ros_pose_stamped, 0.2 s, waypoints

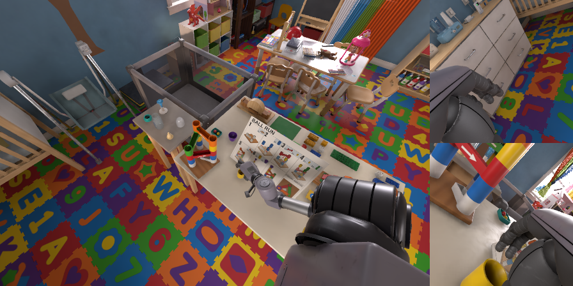R 275 -435 70, 23 -22 -95, 85 -42 31, 57, tips 15 10 125, 24 82 125, 5 82 125, -11 40 66, -27 38 59. L 301 363 162, 8 0 -100, -71 -70 -6, 96, tips 15 12 123, 26 -105 124, 5 -106 125, -16 -106 122, -40 -102 103. Base. Head -56 58. Camera 199 -57 924, 30 -44 -84, -83 -56 0
right_pose: {position: {x: 0.2747, y: -0.4348, z: 0.0698}, orientation: {x: 0.843, y: 0.513, z: 0.042, w: 0.158}}
right_gripper: {position: 0.0574}
right_thumb: {thumb_x: 0.0148, thumb_y: 0.0098, thumb_z: 0.1246}
right_index: {index_x: 0.0237, index_y: 0.0822, index_z: 0.1253}
right_middle: {middle_x: 0.0050, middle_y: 0.0823, middle_z: 0.1250}
right_ring: {ring_x: -0.0113, ring_y: 0.0401, ring_z: 0.0659}
right_little: {little_x: -0.0271, little_y: 0.0378, little_z: 0.0592}
left_pose: {position: {x: 0.3011, y: 0.3632, z: 0.1621}, orientation: {x: -0.921, y: 0.388, z: -0.039, w: 0.016}}
left_gripper: {position: 0.0960}
left_thumb: {thumb_x: 0.0150, thumb_y: 0.0120, thumb_z: 0.1231}
left_index: {index_x: 0.0259, index_y: -0.1054, index_z: 0.1244}
left_middle: {middle_x: 0.0050, middle_y: -0.1062, middle_z: 0.1253}
left_ring: {ring_x: -0.0161, ring_y: -0.1063, ring_z: 0.1217}
left_little: {little_x: -0.0397, little_y: -0.1020, little_z: 0.1032}
base: {forward: 0.0000, left: 0.0000, turn_left: 0.000}
head: {pan: -0.972, tilt: 1.004}

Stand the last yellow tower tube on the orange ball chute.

right_pose: {position: {x: 0.2747, y: -0.4348, z: 0.0498}, orientation: {x: 0.843, y: 0.513, z: 0.042, w: 0.157}}
right_gripper: {position: 0.0501}
right_thumb: {thumb_x: 0.0148, thumb_y: 0.0138, thumb_z: 0.1246}
right_index: {index_x: 0.0237, index_y: 0.0772, index_z: 0.1253}
right_middle: {middle_x: 0.0050, middle_y: 0.0773, middle_z: 0.1250}
right_ring: {ring_x: -0.0114, ring_y: 0.0403, ring_z: 0.0656}
right_little: {little_x: -0.0271, little_y: 0.0377, little_z: 0.0593}
left_pose: {position: {x: 0.3010, y: 0.3628, z: 0.1620}, orientation: {x: -0.921, y: 0.388, z: -0.039, w: 0.015}}
base: {forward: 0.0000, left: -0.0002, turn_left: 0.000}
